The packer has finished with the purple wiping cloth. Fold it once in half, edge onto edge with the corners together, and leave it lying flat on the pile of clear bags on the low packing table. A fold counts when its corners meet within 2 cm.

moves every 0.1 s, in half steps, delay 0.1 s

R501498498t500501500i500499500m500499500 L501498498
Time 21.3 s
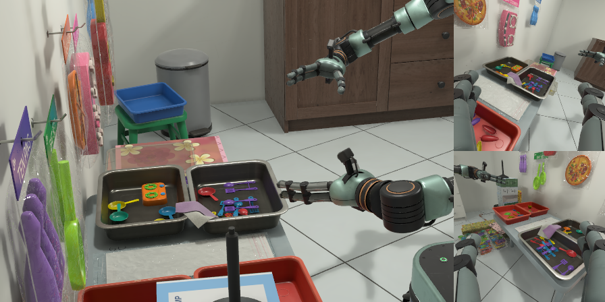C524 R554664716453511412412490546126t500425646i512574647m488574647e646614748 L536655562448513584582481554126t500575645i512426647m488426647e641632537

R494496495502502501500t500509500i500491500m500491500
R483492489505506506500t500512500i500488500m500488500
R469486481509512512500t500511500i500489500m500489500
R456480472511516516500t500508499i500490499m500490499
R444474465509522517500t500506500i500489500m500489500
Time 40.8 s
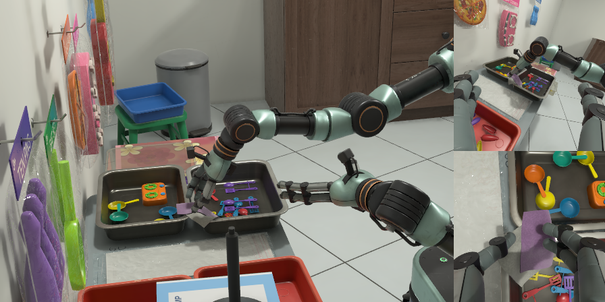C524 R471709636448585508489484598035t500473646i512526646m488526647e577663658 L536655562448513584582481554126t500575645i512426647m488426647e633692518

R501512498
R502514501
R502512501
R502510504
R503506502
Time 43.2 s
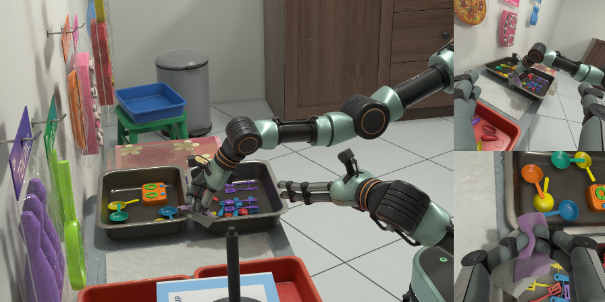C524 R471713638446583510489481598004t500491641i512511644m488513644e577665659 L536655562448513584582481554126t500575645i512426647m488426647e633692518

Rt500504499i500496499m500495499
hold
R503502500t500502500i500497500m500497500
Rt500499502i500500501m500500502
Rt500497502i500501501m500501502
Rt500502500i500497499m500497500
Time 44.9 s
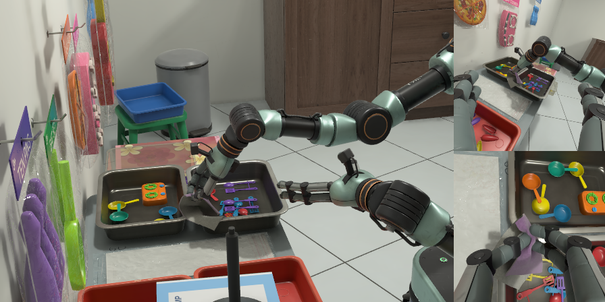C524 R473701637444583505485484598000t500493642i512508645m488508644e580671659 L536655562448513584582481554126t500575645i512426647m488426647e633692518

R528414483485482503500
R527422471486478502500
R524438455490474497500
R524450443490472493500
R526468437494472491500
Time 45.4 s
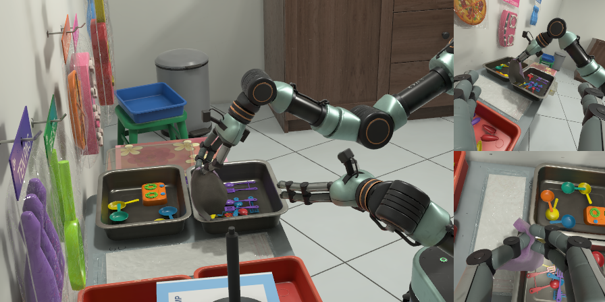C524 R480682629444582485468495594000t500493642i512508645m488508644e580670658 L536655562448513584582481554126t500575645i512426647m488426647e633692518

R531484436497472488500t500507497
R535500444502474484500
R535510454505480484500
R531516466505486486500i500494498
R523514480504490491500
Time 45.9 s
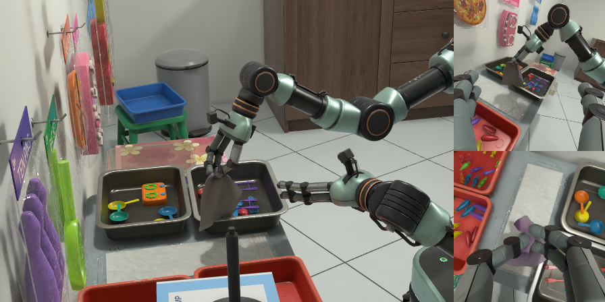C524 R488681614459588476448500586000t500493643i512508645m488508644e580664653 L536655562448513584582481554126t500575645i512426647m488426647e633692518

R513506490502494494500
R507502498
hold
hold
hold
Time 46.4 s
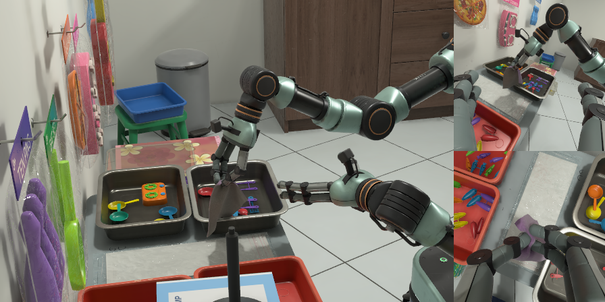C524 R491683612463590475445500584000t500493643i512508645m488508644e580664652 L536655562448513584582481554126t500575645i512426647m488426647e633692518

hold
hold
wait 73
R509498492499500494500
R516500479497500490500
R527502465494498485500
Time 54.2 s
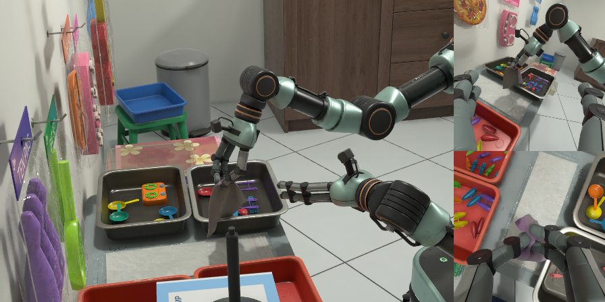C524 R492683611466591475445502584000t500493643i512508645m488508644e580662652 L536655562447513584582481554126t500575645i512426647m488426647e633692518

R534504455492498481500
R538504451490498480500t500507497
R538504451490498480500
R530504460492498484500
R522502471494500488500
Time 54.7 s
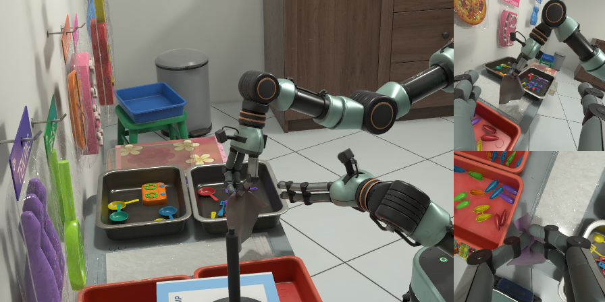C524 R500685599481593469446517582000t500493643i512508645m488508644e580657649 L536655562447513584582481554126t500575645i512426647m488426647e633692518

R514500485496500492500
hold
hold
hold
hold
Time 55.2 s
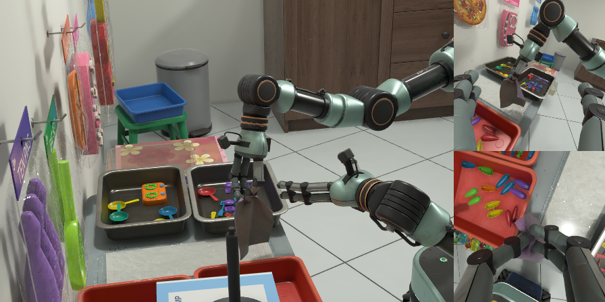C524 R503685596485593467446521582000t500493643i512508645m488508644e579656648 L536655562448513584582481554126t500575645i512426647m488426647e633692518

hold
hold
hold
hold
hold
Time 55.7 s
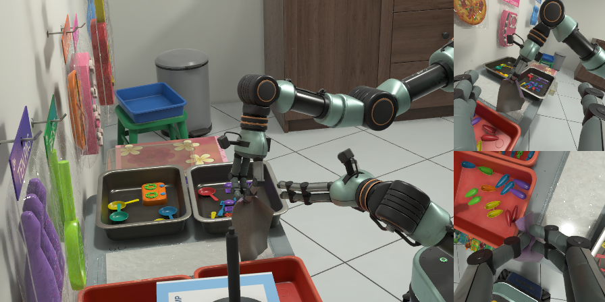C524 R503685596485593467446521582000t500493643i512508645m488508644e579656648 L536655562448513584582481554126t500575645i512426647m488426647e633692518

hold
hold
hold
hold
hold
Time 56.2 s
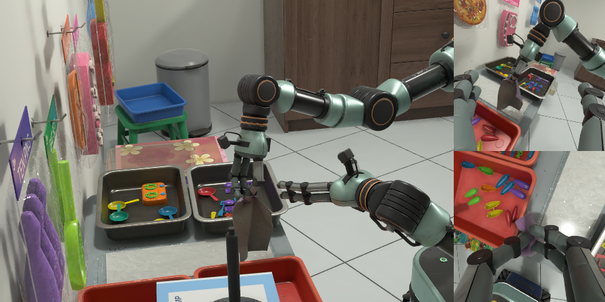C524 R503685596485593467446521582000t500493643i512508645m488508644e579656648 L536655562448513584582481554126t500575645i512426647m488426647e633692518

hold
hold
hold
hold
hold
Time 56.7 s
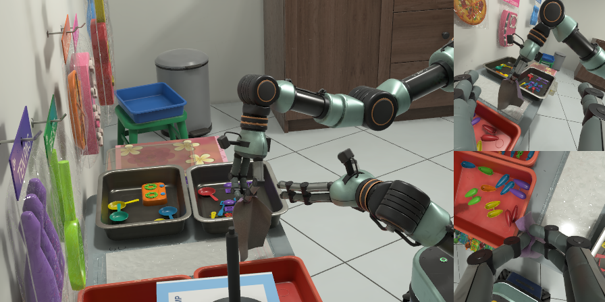C524 R503685596485593467446521582000t500493643i512508645m488508644e579656648 L536655562448513584582481554126t500575645i512426647m488426647e633692518

hold
hold
hold
hold
hold
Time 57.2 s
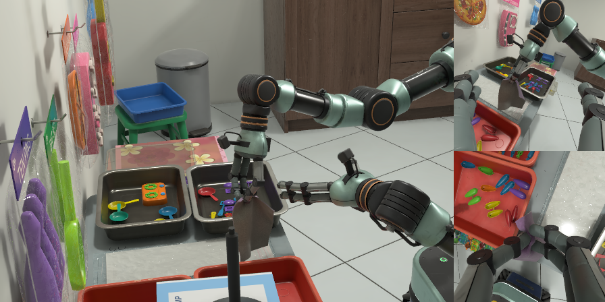C524 R503685596485593467446521582000t500493643i512508645m488508644e579656648 L536655562448513584582481554126t500575645i512426647m488426647e633692518

hold
hold
hold
hold
hold
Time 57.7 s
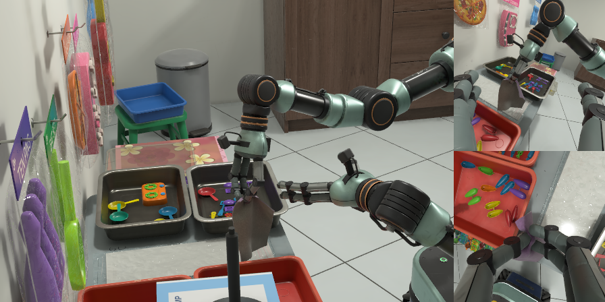C524 R503685596485593467446521582000t500493643i512508645m488508644e579656648 L536655562448513584582481554126t500575645i512426647m488426647e633692518

hold
hold
hold
hold
hold
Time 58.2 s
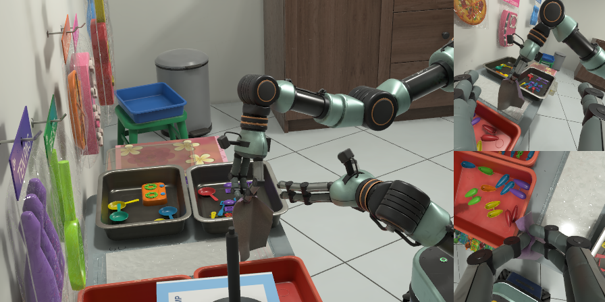C524 R503685596485593467446521582000t500493643i512508645m488508644e579656648 L536655562448513584582481554126t500575645i512426647m488426647e633692518

hold
hold
hold
hold
hold
